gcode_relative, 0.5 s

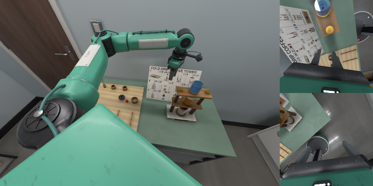R 487 -312 1148, 0 0 -100, 0 -100 0, 110. L 599 178 1098, 0 -1 -100, -100 0 0, 37. Base. Head 38 49. Camera 117 47 1473, 51 41 -76, 62 -78 0

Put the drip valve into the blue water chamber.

T1 G91 G1 X-0.1 Y0.4 Z0.1
T2 G91 G1 X-29.8 Y108.6 Z-34.1
